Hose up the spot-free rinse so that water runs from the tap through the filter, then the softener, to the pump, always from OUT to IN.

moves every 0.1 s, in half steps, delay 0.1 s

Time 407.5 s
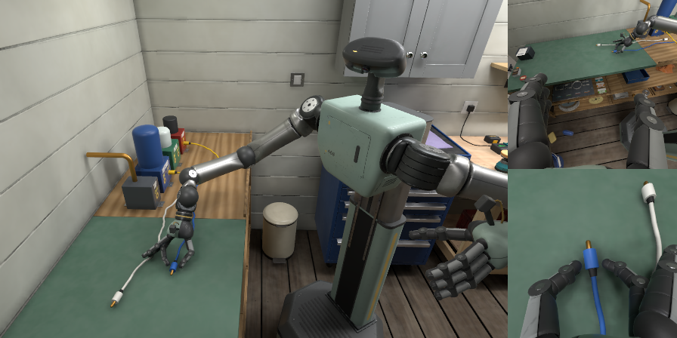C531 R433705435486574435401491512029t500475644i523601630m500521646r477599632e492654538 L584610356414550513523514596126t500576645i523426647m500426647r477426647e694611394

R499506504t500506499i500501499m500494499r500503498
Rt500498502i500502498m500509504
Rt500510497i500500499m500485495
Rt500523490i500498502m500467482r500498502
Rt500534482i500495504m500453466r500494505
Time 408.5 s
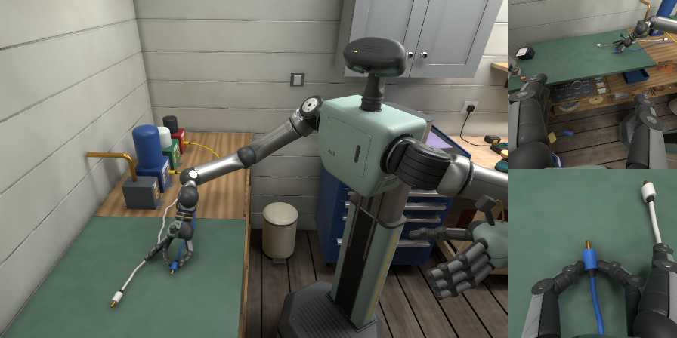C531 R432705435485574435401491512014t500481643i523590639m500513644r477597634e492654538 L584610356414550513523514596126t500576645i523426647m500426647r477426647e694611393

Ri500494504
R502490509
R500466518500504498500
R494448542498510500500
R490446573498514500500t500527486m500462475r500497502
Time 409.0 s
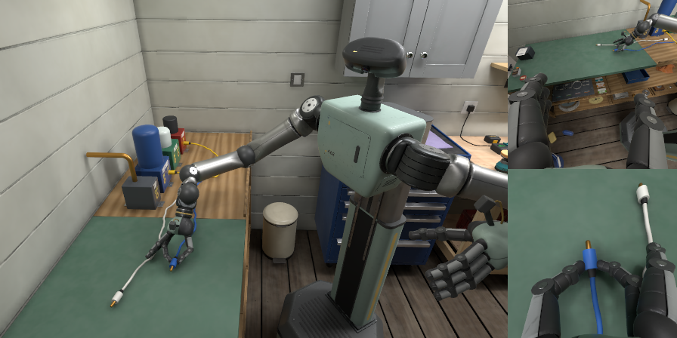C531 R432700438483575436401491514014t500481643i523584643m500513644r477590639e492654540 L583610356414550513523514596126t500576645i523426647m500426647r477426647e694611393

R485458597500518500500t500522490i500498501m500469482r500496502e506490573
R482468604500524500500t500516494m500476489r500496502e513490578
R483480599500530498500t500514495i500499500m500479491r500498501
R487490589500534500500r500497502
R489498579500536500500t500516494m500476488r500496502
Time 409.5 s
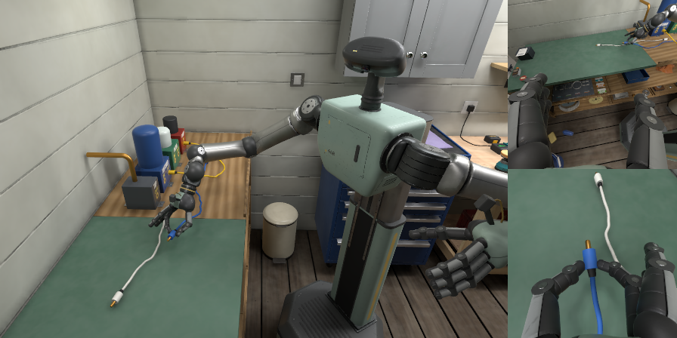C531 R427692463469575441407491537016t500480644i523582644m500513645r477586642e495653560 L584610357414550513523515596126t500576645i523426647m500426647r477426647e694611394

R489498577500536500500t500515495i500498501m500479490r500498501
R487498575500536500500t500517493m500476488
R487498575500538500500t500516494m500477489r500499500
R487498575500538500500t500517493m500476488
R489498575502538500500t500515494m500479490
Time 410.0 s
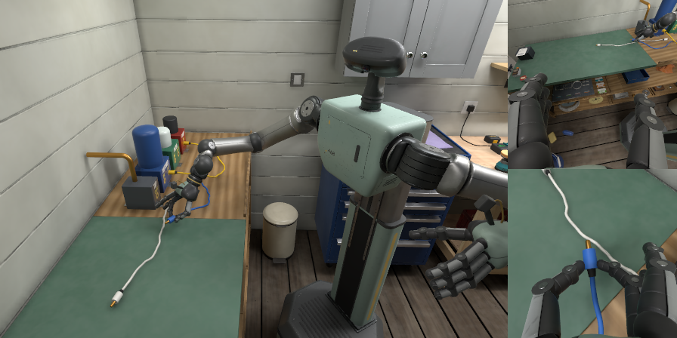C531 R422692484451575456426491567015t500480644i523581644m500513645r477582644e503654573 L584610356414550513523514596126t500576645i523426647m500426647r477426647e694611394

R490500571502536500500t500517493m500476488r500497501e525512517
R488500569500538500500e531532500
R490500561500538500500r500497501e532542484
R491500557500538500500t500520491m500472484e530546473
R492502553502538500500t500524489m500467480e529548465
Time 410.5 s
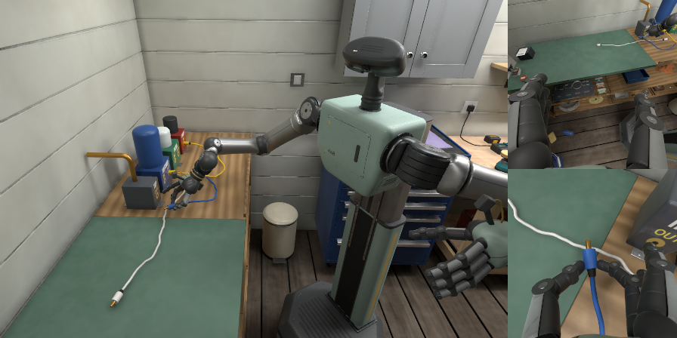C531 R418692504438575476454491589015t500480644i523580645m500513645r477578645e511659577 L584610357414550513523514596126t500576645i523426647m500426647r477426647e694611393

R492504549502538500500t500527487m500463476e527546458
R491502545500538500500t500530484m500460472e524540460
R493502546500538500500t500532482m500456468e523532466
R491502545502538500500m500456467e516520479
R487506544502538500500e507508493
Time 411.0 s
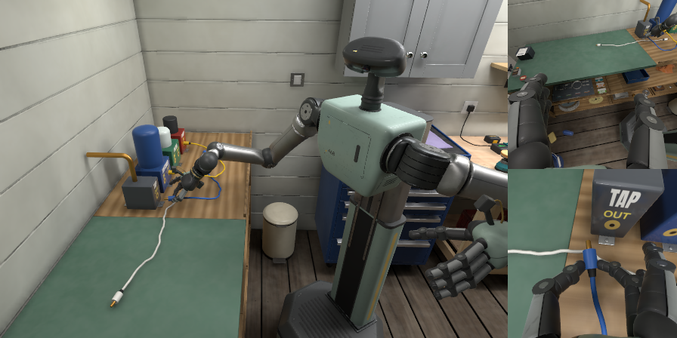C531 R416693516434575497485491598014t500481644i523580645m500513645r477578645e518670567 L584610356414550513523514596126t500576645i523426647m500426647r477426647e694611393

R481512537502532500500e495494505
R473516523500524500500t500529484m500458471r500499500e482484509
R475512511500516502500t500526486i500499500m500462475e480486506
Rt500521490i500498501m500469482r500496502
R500500502t500515494i500497501m500476488r500496502
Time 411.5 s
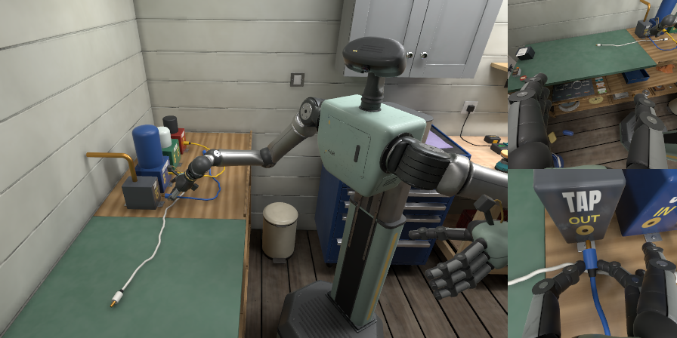C531 R409697524436575516512490599014t500481643i523579645m500513645r477577645e517670566 L583610356414550513523514596126t500576645i523426647m500426647r477426647e694611393

Rt500513495m500479490r500498501
Rt500514495i500499500r500501500
hold
R500498500r500503499
R494494499501498496500
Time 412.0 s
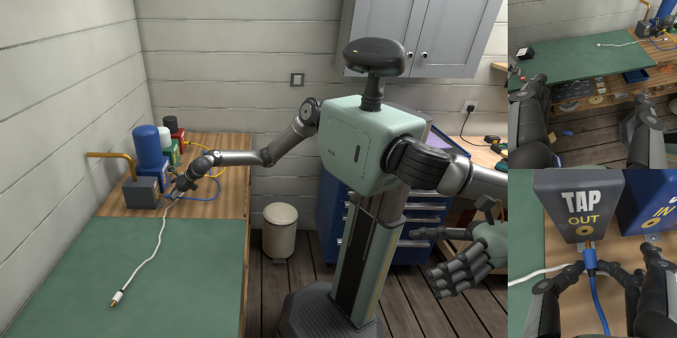C531 R409697524436575516512490599015t500480644i523577645m500513645r477576646e516669567 L584610356414550513523514596126t500576645i523426647m500426647r477426647e694611393

R488490498499496494500
R488492500499498496500
R489496502e496502487
R487498504e496500491
R483498503e491496492
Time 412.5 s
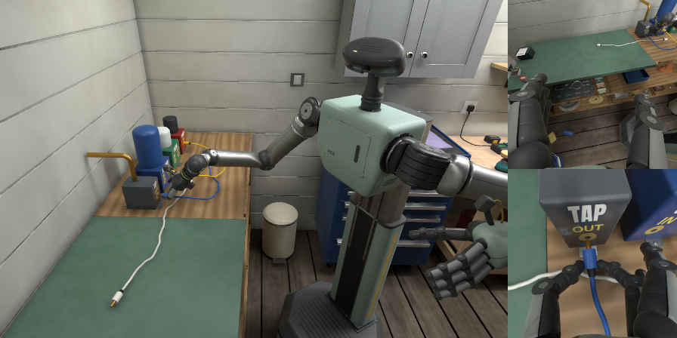C531 R406695524438577515510489599015t500480644i523578645m500513645r477577646e515671562 L584610356414550513523514596126t500576645i523426647m500426647r477426647e694611393

R479498502e487494493
R479498502e485492493
R477498504t500517493m500477488e483490495
R473498503t500520491m500472485e481488494
R473498503t500524489m500467481
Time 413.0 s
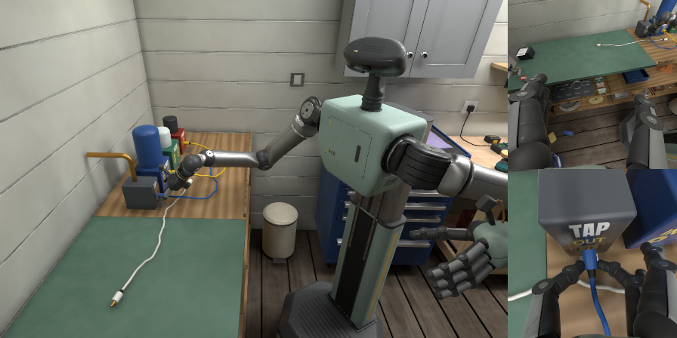C531 R402695524438577515510489599015t500481644i523578645m500513644r477577646e512669560 L584610356414550513523514596126t500576645i523426647m500426647r477426647e694611393

R468498506t500526487m500463477
R468500506t500529485m500459473
Rt500531482m500456468
Rt500531483
R479498504
R481498504t500524489m500464479
R491498502500500502500t500508497m500486495
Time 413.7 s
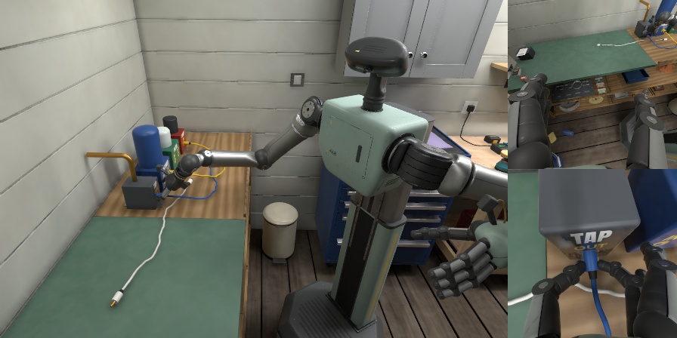C531 R400695524438577515509488599014t500482643i523578645m500514644r477577646e510668559 L585610357414550513523515596126t500576645i523426647m500426647r477426647e694611393

R500498500500500500500t500499500m500499500
R502500500m500501500
Rt500499500
hold
hold
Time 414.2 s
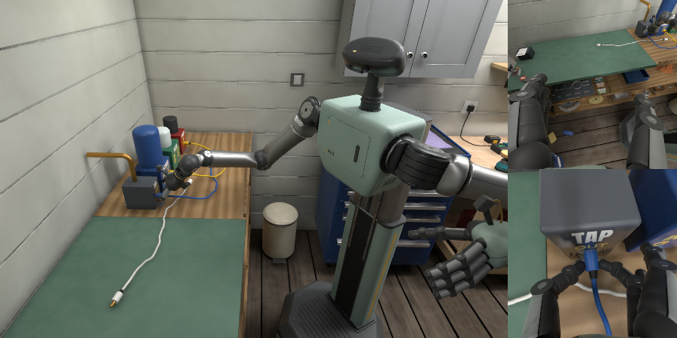C531 R400695523438577515509488599019t500481643i523578645m500517645r477577646e511669559 L583610356414550513523514596126t500576645i523426647m500426647r477426647e694611393

R521478498t500498500m500499500
R542458492t500494500i500505498m500505500r500505498
R568448487t500488501i500514493m500512501r500514492
R586448488t500490501i500514492m500512501r500514492
R595450492t500493501i500513492m500509501r500514492
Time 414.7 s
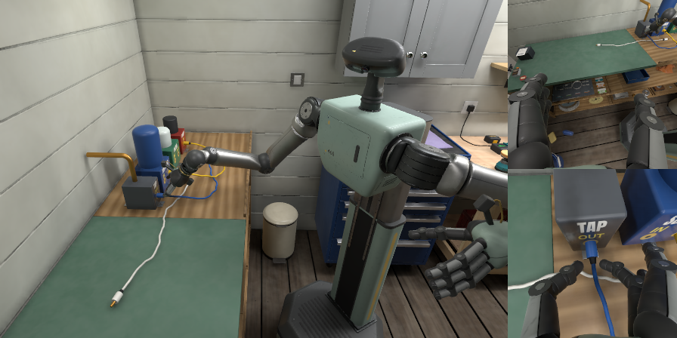C531 R408688522438577515509489599027t500476643i523583643m500520645r477581644e516673556 L583610356414550513523514596126t500576645i523426647m500426647r477426647e694611393

R595456494t500497501i500510493r500512491
R575466494i500510492r500511492
R552476496500500498500t500499501r500505496
R527488499r500507494e514508480
R510498502i500504496r500504496e504502489
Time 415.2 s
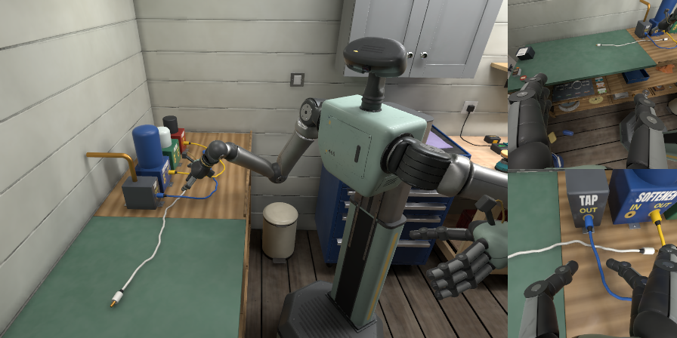C531 R430677520438577515509489599043t500469645i523598633m500529646r477598633e528681549 L584610356414550513523514596126t500576645i523426647m500426647r477426647e694611393

Ri500504496
hold
hold
B509502500
B523506500
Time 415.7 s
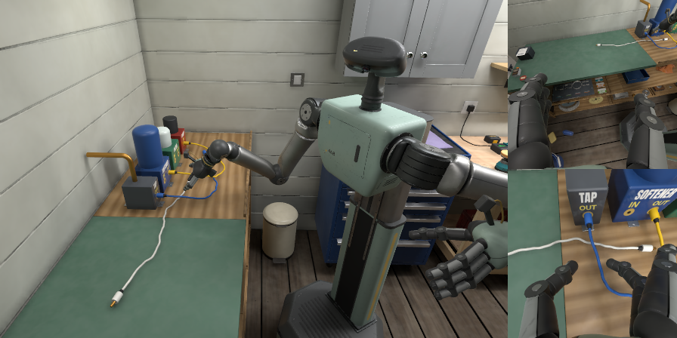C531 R431677520438577515509488599043t500468645i523598634m500529646r477602629e529682548 L584610356414550513523514596126t500576645i523426647m500426647r477426647e694611393

Ri500504496 B537510500
B545512499
B548512499
B543511499
B532509500
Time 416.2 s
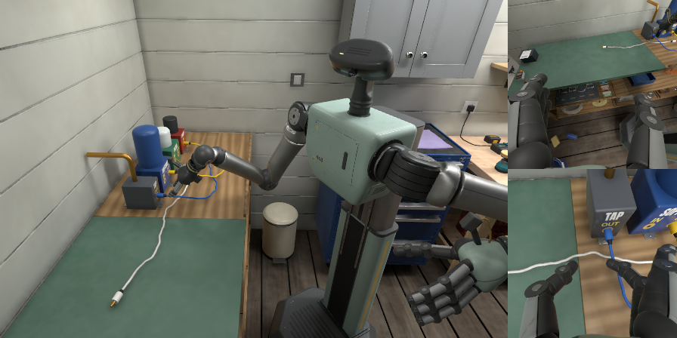C531 R415677506439577515509488599043t500468645i523597634m500529646r477602629e514681535 L568610342415550513523514596126t500576645i523426647m500426647r477426647e679611380

Ri500504497 B515504500
hold
hold
Ri500504496
hold
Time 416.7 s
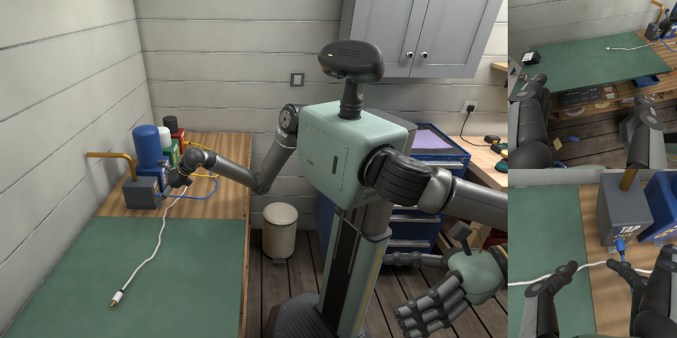C531 R410677502438577515510489599043t500468645i523599632m500529646r477602629e508682529 L563609339414550513523515596126t500576645i523426647m500426647r477426647e673611374

Ri500504497
hold
hold
Ri500501499
hold
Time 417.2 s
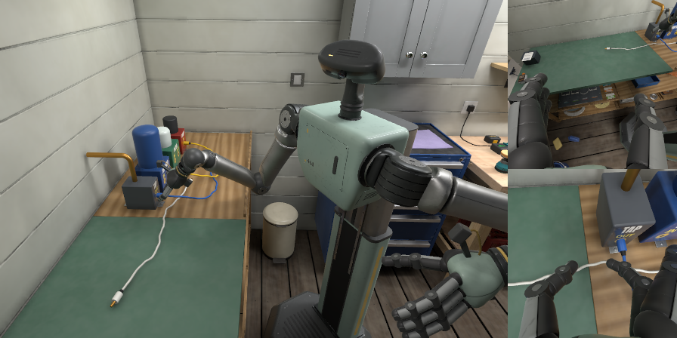C531 R409677501439577515510489599043t500468645i523602629m500529646r477602629e507681529 L562609338414550513523515596126t500576645i523426647m500426647r477426647e672611374

hold
R505500515500504500500
R514502542500510500500
R519504569500516502500
R521506590500518502500
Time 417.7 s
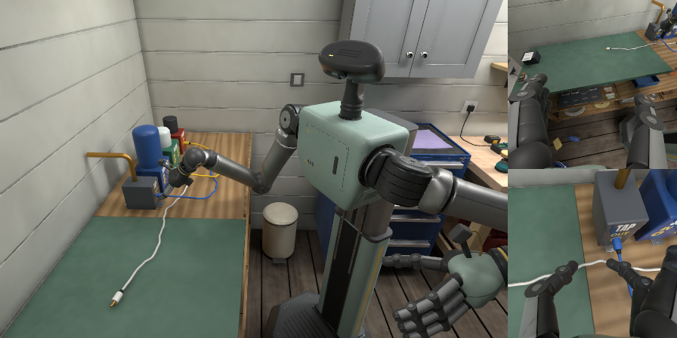C531 R411677505439577517513489598043t500468645i523602629m500529646r477602629e509682530 L562610337414550513523515596126t500576645i523426647m500426647r477426647e672611374

R521506602502518500500
R518506603502518500500
R516504603500520502500e531502520
R518506603500524502500e526500521
R518506603502524500500
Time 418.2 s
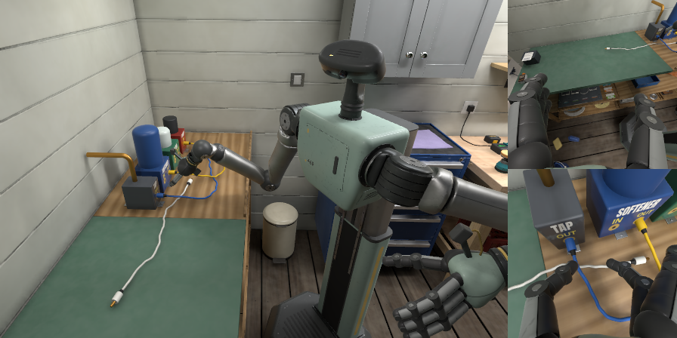C531 R415679530442577527528489595043t500468645i523602629m500529646r477602629e519683538 L562609337414550513523515596126t500576645i523426647m500426647r477426647e672611374

R516504603502526500500
R516502605502528502500
R518502603502526502500
R518502603502526500500
R516504603500526500500
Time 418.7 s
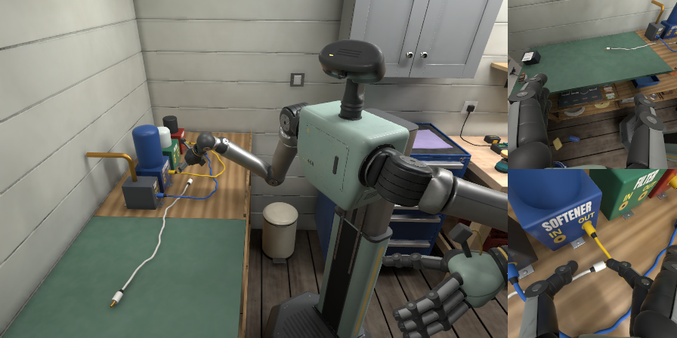C531 R421680563450576541552489584043t500468645i523602629m500529646r477602629e525682547 L562609338414550513523515596126t500576645i523426647m500426647r477426647e672611374

R516502603500526502500
R516502603502528502500
R516502603502528500500
R516504603502526500500
R518506603502528502500
